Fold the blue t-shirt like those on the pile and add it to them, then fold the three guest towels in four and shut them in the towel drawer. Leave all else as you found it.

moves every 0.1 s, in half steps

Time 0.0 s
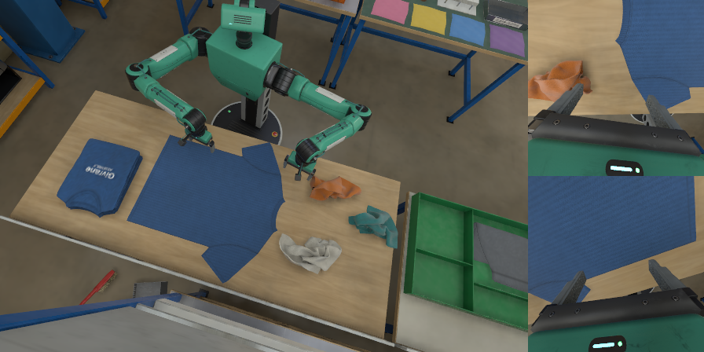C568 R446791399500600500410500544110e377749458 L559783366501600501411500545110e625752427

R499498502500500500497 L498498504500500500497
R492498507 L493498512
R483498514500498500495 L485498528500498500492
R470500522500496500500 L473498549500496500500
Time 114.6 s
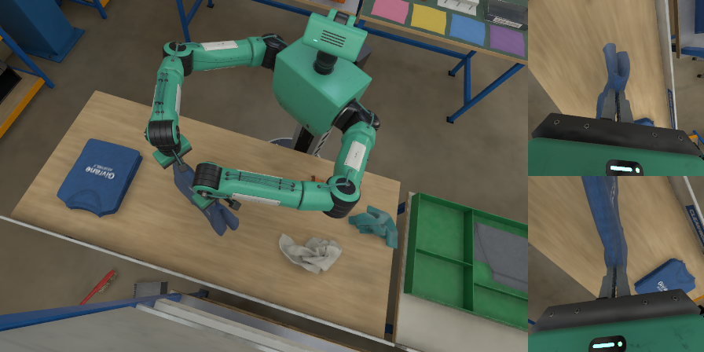C568 R443724343500600500430500429004e437692433 L477726310500600500430500428004e571680307

B502493502
B503488505
B505482507
B507476508
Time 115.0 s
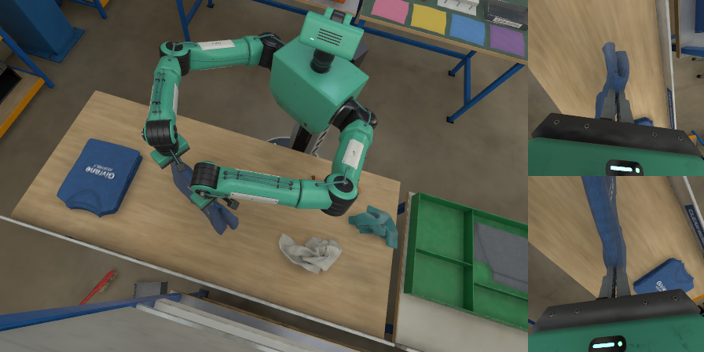C568 R440724344500600500431500428004e432692433 L475726310500600500431500427004e568680310

B508471510
B509467513
B511461515
B513456516
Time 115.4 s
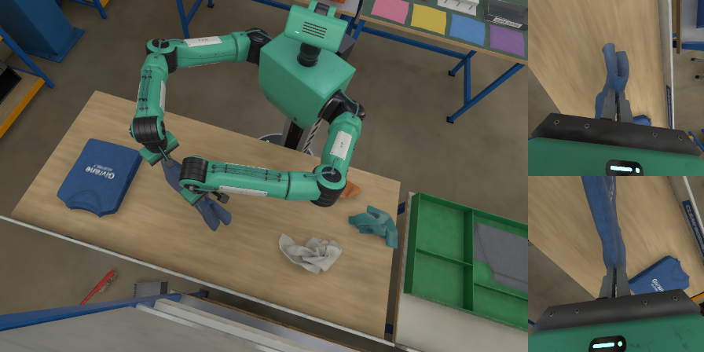C568 R431724346500600500434500425004e420692435 L467726314500600500434500425004e560680316

R498498504 B514453518
B515449519
B516445520
B518441522
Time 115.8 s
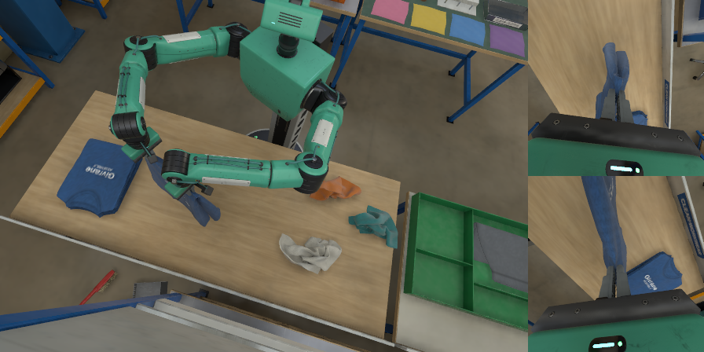C568 R418724348500600500437500422004e400692436 L456726318500600500438500422004e547680326

B519439523
B519436524
B520434525
B521431526
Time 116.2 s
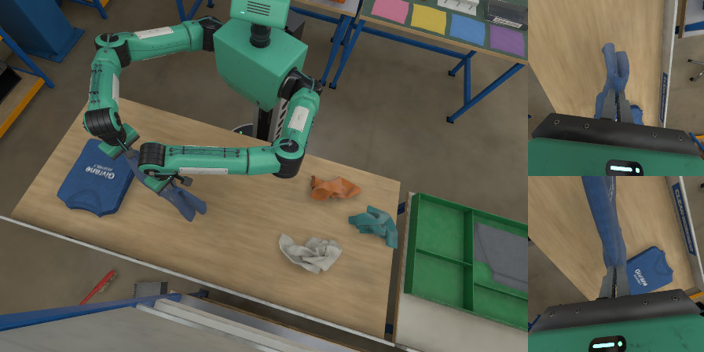C568 R400724349500600500443500418004e375692436 L440726322500600500444500417004e530680337

L501498503 B521430526
B521430526
B521430526
B521430527
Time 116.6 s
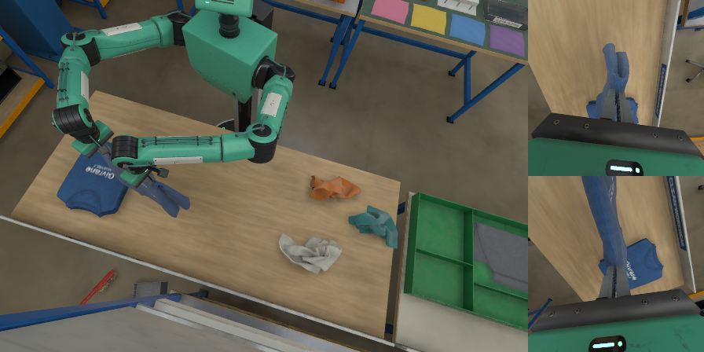C568 R377724350500600500451500413004e348692435 L419726326500600500451500413004e510680348

B521430527
B521431526
B520433525
B519435524
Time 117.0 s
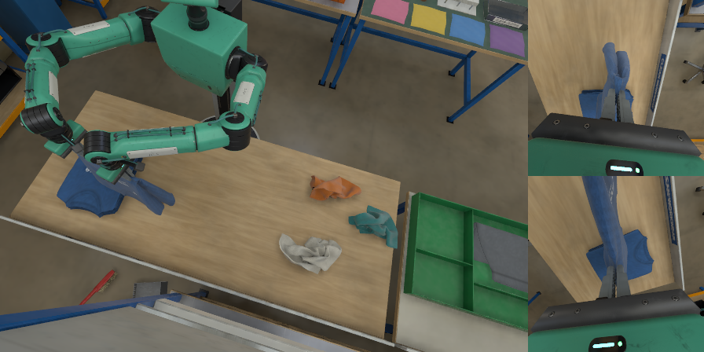C568 R357724348500600500458500409004e322692430 L401726328500600500459500409004e490680357

B519436523
B518439523
B517443522
B516446520
